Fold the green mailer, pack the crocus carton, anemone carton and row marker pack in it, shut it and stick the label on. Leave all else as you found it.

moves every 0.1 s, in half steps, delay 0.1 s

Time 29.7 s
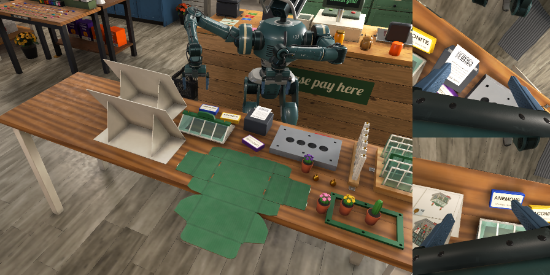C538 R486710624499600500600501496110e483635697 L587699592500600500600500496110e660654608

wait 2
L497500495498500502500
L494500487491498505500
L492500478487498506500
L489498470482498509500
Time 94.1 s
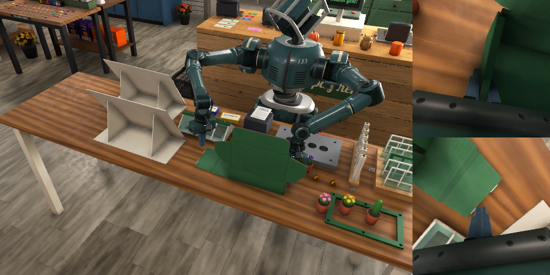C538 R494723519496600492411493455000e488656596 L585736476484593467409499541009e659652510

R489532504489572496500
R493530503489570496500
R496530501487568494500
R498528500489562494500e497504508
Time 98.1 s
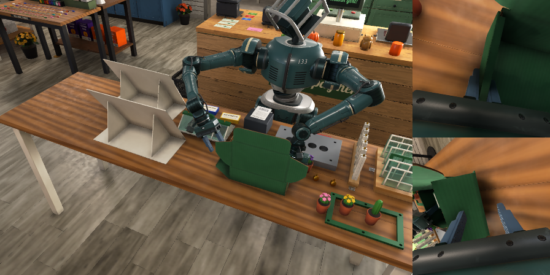C538 R513720508544581461425557533065e483667604 L586736476485593467409500541009e660652510

R533496484e507488481
R536498482
R540502481
R542506479
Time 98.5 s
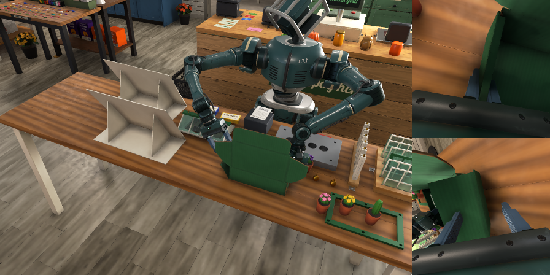C538 R520718505544581461425557533076e485665600 L586736476485593467409500541009e659652510

R544508479
R542512481502500500493
R542514481
R538516482
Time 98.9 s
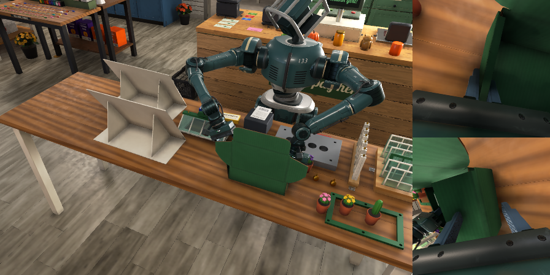C538 R531720500544581461425557533069e489665593 L586736476485593467409500541009e659652510

R522512488500500500500
hold
hold
hold
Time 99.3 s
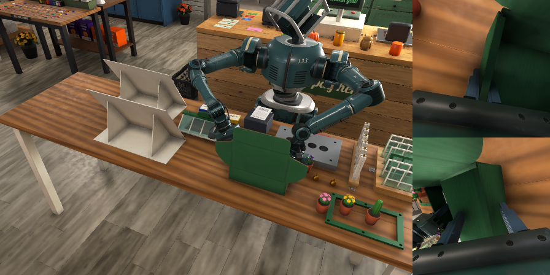C538 R535721498544581461425557533069e490666591 L586736476485593468409500541009e659652510

hold
hold
R509506497502504513487
R515508497504506525482
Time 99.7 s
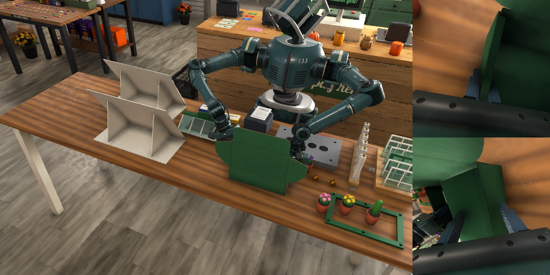C538 R535721498544581461425557534069e490666591 L586736476485593468409500541009e659652510

R513510496504506535500
R505518497503506539500
R511524496503504539500e540454460
R511536496505504540500e549462452
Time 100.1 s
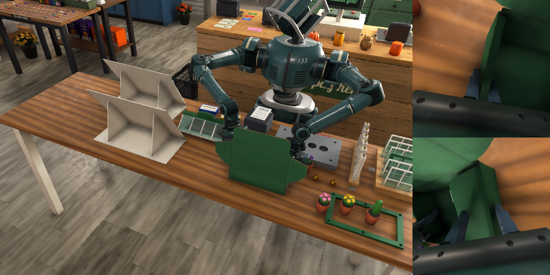C538 R536723498518590461414534539051e494657586 L586736476485593467409500541009e659652510

R511544498507504542500e553474451
R508548499507502542485
R498540502510500536500
R489532504511498528490
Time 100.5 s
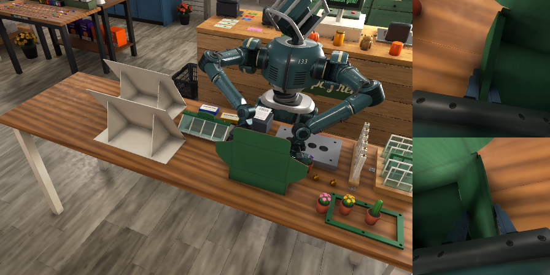C538 R535730499483593467409499542038e507649574 L586736476485593467409500541009e660652510

R489524504509498518490
R487514506505500507490
R491508503497500491490
R493506503493500484490
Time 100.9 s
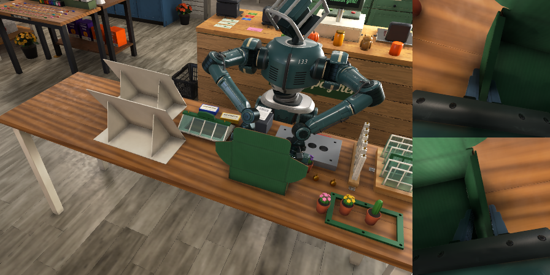C538 R533732499477592469409491541028e510649573 L586737476485593468409500541009e660652510

R496506501491500480490
R496506499493502481490
R496506499499502494491
R496508499506500509492
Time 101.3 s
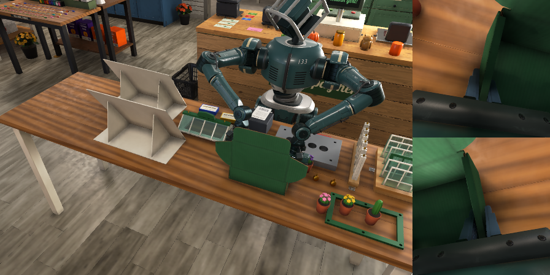C538 R532732500489592463409506541015e502651578 L586737476485593468409500542009e660652510

R496508499506500511493
R498506498503500507494
R500506498502500500495
R500506498500500500495
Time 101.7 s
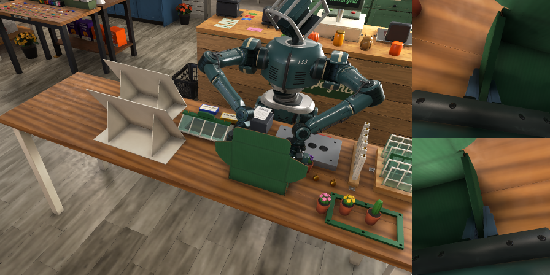C538 R531732500484593466409499542009e505650576 L586737476485593467409500541009e660652510

R502506498500500498500
R502508498500500498508
R502516498
R502526498
R502534498500500498508
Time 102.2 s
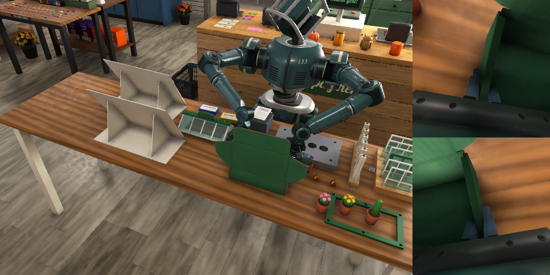C538 R531732500483592466409499542010e505650576 L586737476485593467409500541009e660652510

R502542498502500498508
R502540498
R502536498
R502536498
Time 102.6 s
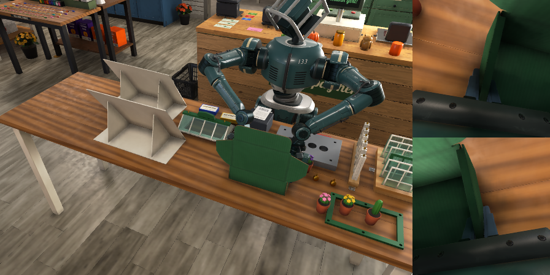C538 R531736500483593467409499541010e505653575 L586737476485593467409500541009e660652510

R502536498
R500536498
R500536498496500499500
hold
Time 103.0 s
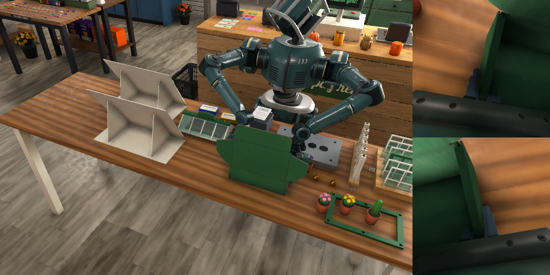C538 R532737500484594468409499541010e505654575 L586737476485593467409500541009e660653510

R501534496
R501532496
R501518496 L496510497
R501506496493500503516 L496504497498502502517
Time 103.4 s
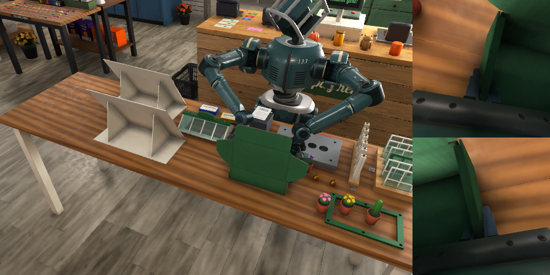C538 R532737501485594469409499541010e505654575 L586737476485593467409500541009e660653510

R501502496
hold
L498504498
R499500496496500501509 L498498498498500502509
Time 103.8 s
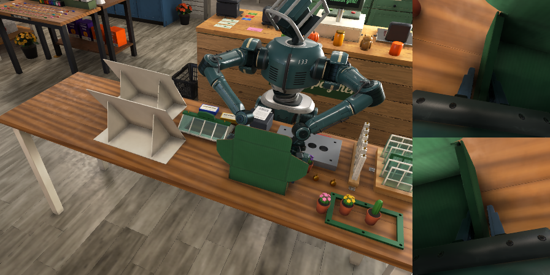C538 R532736500484593468409499541026e505653576 L586736476485593467409500542026e660652510

R499464496e499474508 L498462498
R499420496e497452516 L498418498
R500388498e496442524 L500388500
R500390500e498448522 L500392502
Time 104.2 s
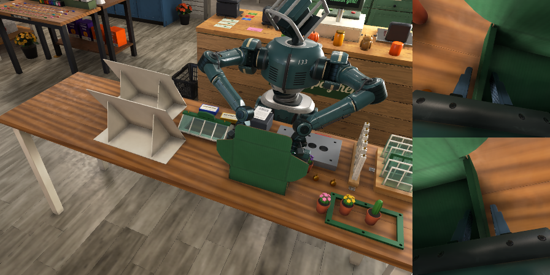C538 R532728500484593466409499541035e504648577 L586728476484593466409500542035e662648511

R498432500 L498434500
R500478500 L500478500
hold
hold
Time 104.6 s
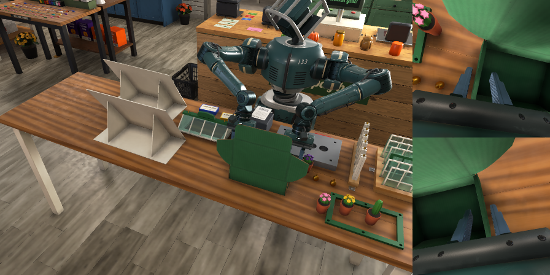C538 R532713500484593466409500541035e504641581 L586713476484593466409500542035e665641513

hold
hold
hold
R502502500 L500502500
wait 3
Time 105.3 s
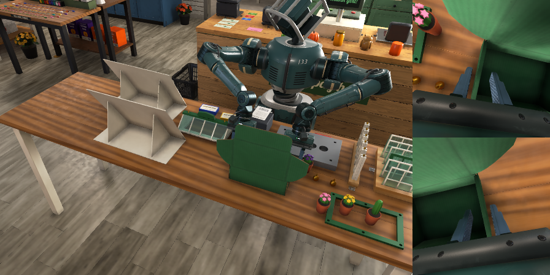C538 R532713500484593466409500541035e504641580 L586713476484593466409500542035e665641513

R496496536500500500540 L497494530500506498540
R491490574502496500540 L491488561499516492540
R488484603506478501540 L487480587501542482540
R487482618512458502537 L484480599503566474534e484474509
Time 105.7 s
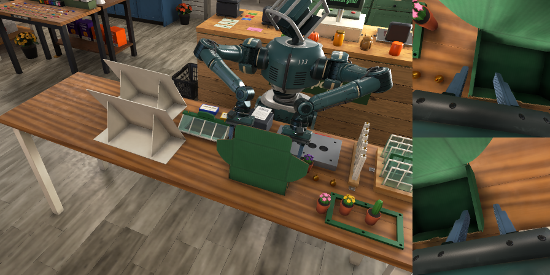C538 R531711510485593466408499538051e500639586 L585711485485593468414504550054e665639513

R485482627514448502500 L485480609503578470500e480470511
R484482633512448502500 L484478615505580472500e474474512
R484482635510446500500e451514627 L479484616507580475500
R484482635510446500500e460526631 L472496613506580477500
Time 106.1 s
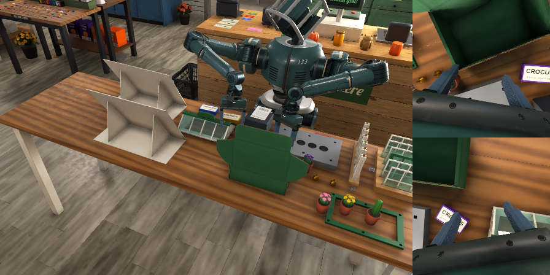C538 R528708538495595471400496502083e487638608 L581706508489597478457516589083e660634516

R482484635510446500500e467544638 L456520602508582477500
R478490634508444499500e478566644 L444542588510582479500
R469504631507444497500 L437558566511582484500
R461518627505446497500 L439564546511582486500
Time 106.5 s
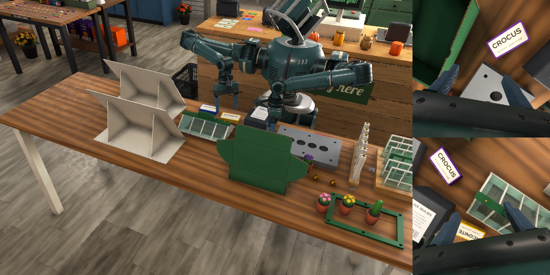C538 R523705570508597477409498458083e480653647 L570714531495599490527511596083e642638516

R452538620503446496500 L443562535512584488500
R444552610501444496500 L450556528512580492500
R439558601501444496500 L460546521509556495500
R441560593499444496500 L469538517504530499500
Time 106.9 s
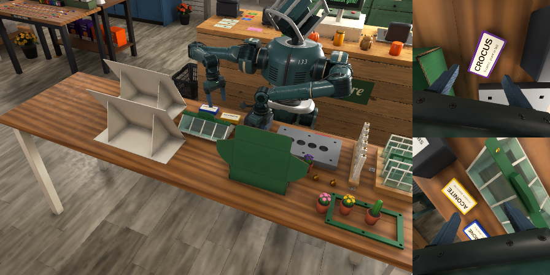C538 R514714591518597482430500429083e487675670 L560725536500600499571501571083e631648516

R446554584497446493500 L482522511
R453548573497450493500e552514552
R461538560499468496500e539492543
R469530547e533496532 L500500498500500500500
